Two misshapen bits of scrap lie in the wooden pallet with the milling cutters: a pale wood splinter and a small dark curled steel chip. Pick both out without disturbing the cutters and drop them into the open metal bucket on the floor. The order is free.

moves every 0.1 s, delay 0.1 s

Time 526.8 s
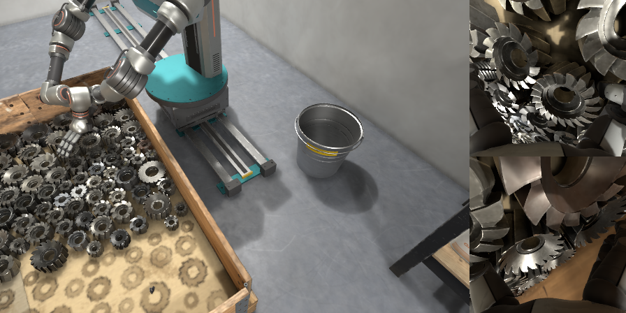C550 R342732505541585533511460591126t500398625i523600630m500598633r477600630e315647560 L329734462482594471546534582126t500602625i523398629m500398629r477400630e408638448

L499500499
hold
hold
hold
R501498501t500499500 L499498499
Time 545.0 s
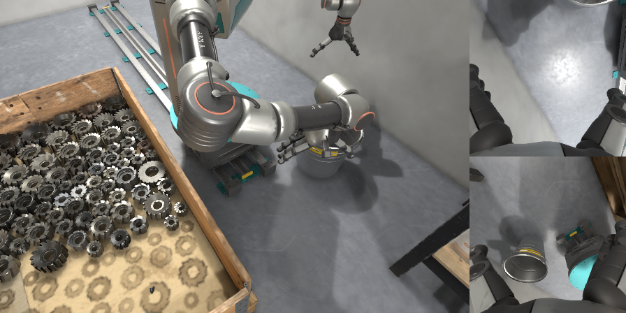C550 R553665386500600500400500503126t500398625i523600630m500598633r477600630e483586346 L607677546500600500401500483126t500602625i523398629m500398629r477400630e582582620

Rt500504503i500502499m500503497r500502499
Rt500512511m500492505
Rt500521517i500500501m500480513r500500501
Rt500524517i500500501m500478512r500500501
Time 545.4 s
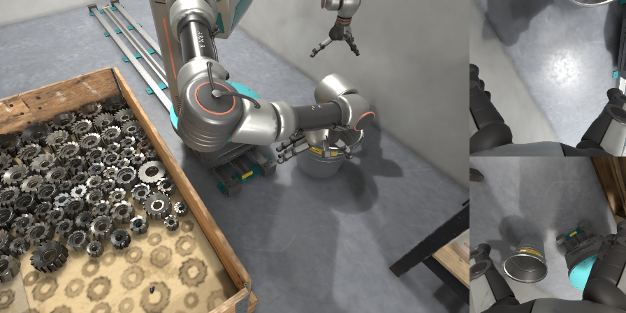C550 R553665386500600500400500503126t500406633i523603629m500589640r477603629e484586346 L607677546500600500401500483126t500602625i523398629m500398629r477400630e582582620

Rm500485507
Rm500492502
hold
hold
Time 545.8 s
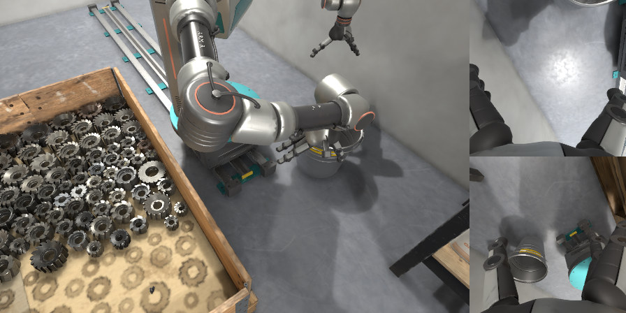C550 R553665386500600500400500503126t500423644i523603629m500574647r477603629e484586346 L607677546500600500401500483126t500602625i523398629m500398629r477400630e582582620

hold
R500500501501500500500
R500500504502500500500
R499501508504500501500
R498501512506500501500
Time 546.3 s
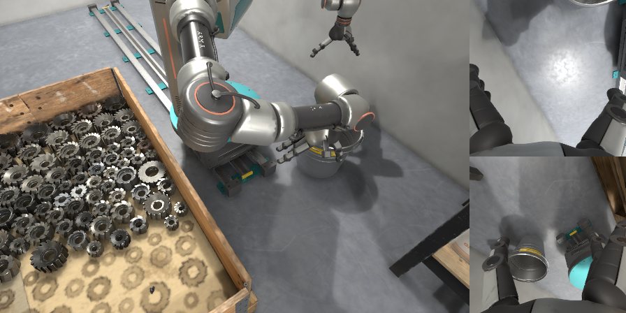C550 R553665387500600501400500503126t500425645i523602629m500574646r477602629e483586346 L607677546500600500401500483126t500602625i523398629m500398629r477400630e582582620

R498501515508501501500
R498501519510501501500e498509502
R497500522512501502500e495513502
R497499525514502502500e494513502
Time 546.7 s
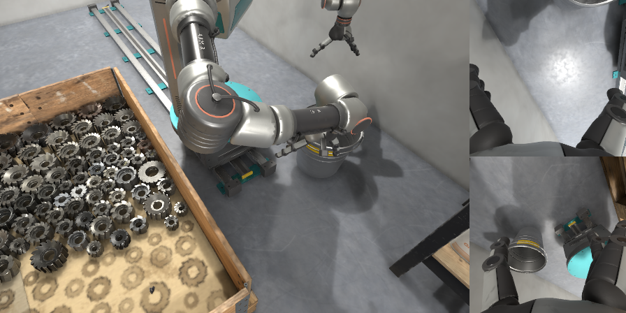C550 R552665394498599513400498504126t500425645i523602629m500574646r477602629e483588346 L607677546500600500401500483126t500602625i523398629m500398629r477400630e582582620

R497497527516503502500e494513503
R498495529518503502500e493514503
R499493529519504501500e491516504 L500500500
R500490528521505501500e489518505
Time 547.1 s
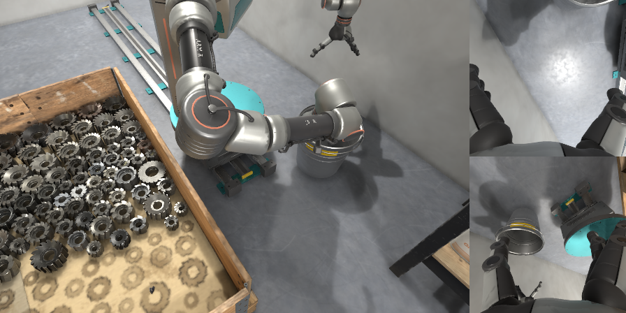C550 R551664406496593536400493506126t500425645i523602629m500574646r477602629e481594348 L607677546500600500401500483126t500602625i523398629m500398629r477400630e582582620

R501487527523506501500e487518505
R503485524523508500500e485519506
R505482520524509500500e483518506
R507479514525511500500e481518507
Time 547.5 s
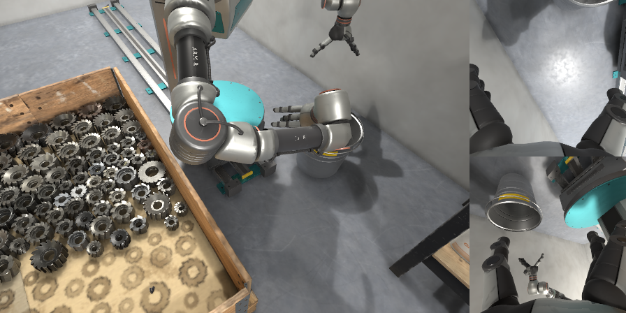C550 R552658419500577564401489513126t500425645i523602629m500574646r477602629e476603350 L607677546500600500401500483126t500602625i523398629m500398629r477400630e582582620

R509478507525513500500e478519508
R510478500526515500500e476518509
R513477492526518499500e474517510
R520474483526522496500e472517512
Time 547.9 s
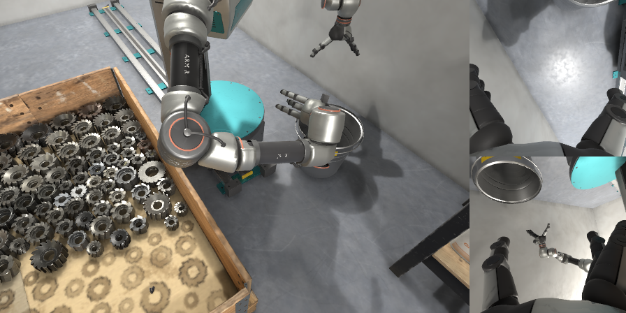C550 R556647423514548587405481526126t500425645i523602629m500574646r477602629e467610353 L607677546500600500401500483126t500602625i523398629m500398629r477400630e582582620

R533468472526529491500e472519515
R546464457525539488500e472523519
R549469441522545490500e473524521
R539482427519548495500e473524524
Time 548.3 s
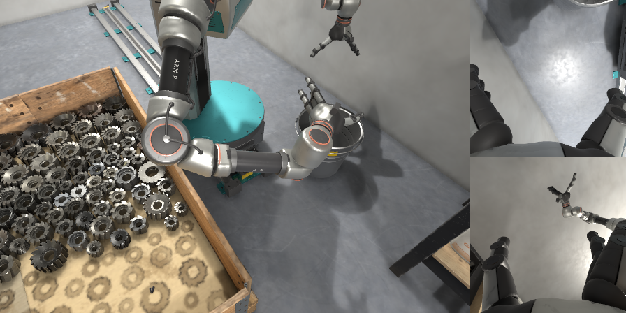C550 R571633410556510583421476556126t500425645i523602629m500574646r477602629e455618360 L607677546500600500401500483126t500602625i523398629m500398629r477400630e582582620

R523501417516548502500e470523526
R505522411515546509500e469521528
R488539412513543516500e470518529
R473551419511539522500e472516529
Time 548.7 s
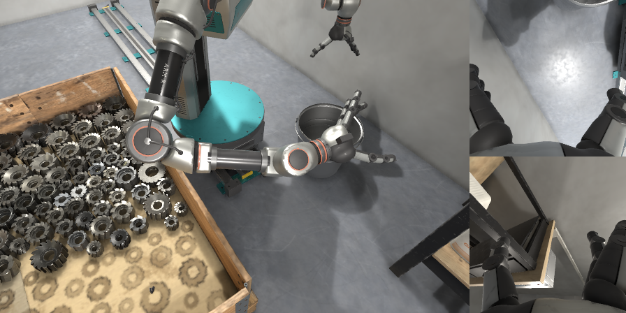C550 R582634368598500521481454587126t500425645i523602630m500574646r477602629e440627372 L607677546500600500401500483126t500602625i523398629m500398629r477400630e582582620

R462556427508534525500e476514527
R454557438506529528500e481513525
R446555448506525529500e485512523
R439552458506521530500e488511521
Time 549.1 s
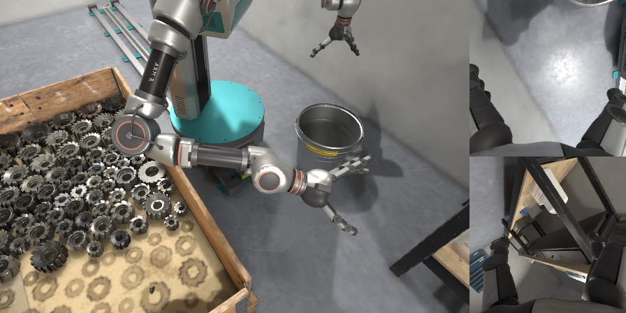C550 R564659337590537477540449576126t500425645i523602630m500574646r477602630e431631381 L607677546500600500401500483126t500602625i523398629m500398629r477400630e582582620

R433548468508517530500e489509520
R426543474510515529500e489507518
R415534473512515528500e487504516
R406522468512517525500e486500513
